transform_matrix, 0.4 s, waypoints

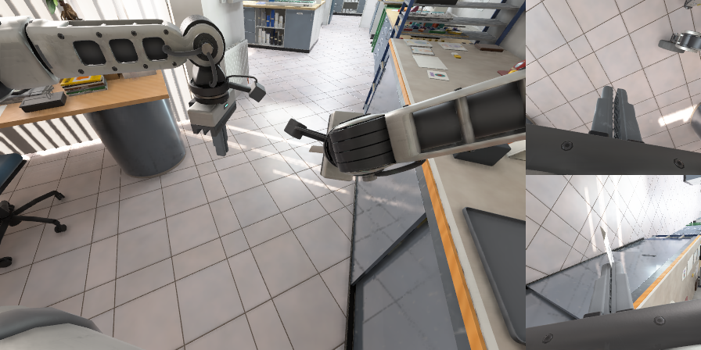R 499 -36 183, 79 5 -61, 61 4 79, 0. L 448 200 172, 0 0 -100, -100 0 0, 4. Base. Head 14 46. Camera 118 20 459, 68 17 -72, 25 -97 0
right matrix: -0.060 0.613 0.788 0.499 0.998 0.037 0.047 -0.036 -0.001 0.789 -0.614 0.183; gripper: 0.000
left matrix: -0.002 -1.000 0.001 0.448 -1.000 0.002 -0.003 0.200 0.003 -0.001 -1.000 0.172; gripper: 0.004
base: 0.000 0.000 0.000
head: 0.250 0.798

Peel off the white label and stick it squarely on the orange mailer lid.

right matrix: -0.060 0.613 0.788 0.499 0.998 0.037 0.047 -0.038 0.000 0.789 -0.614 0.184
left matrix: -0.002 -1.000 0.001 0.449 -1.000 0.002 -0.003 0.199 0.003 -0.001 -1.000 0.172; gripper: 0.007
base: -0.001 0.000 -0.108
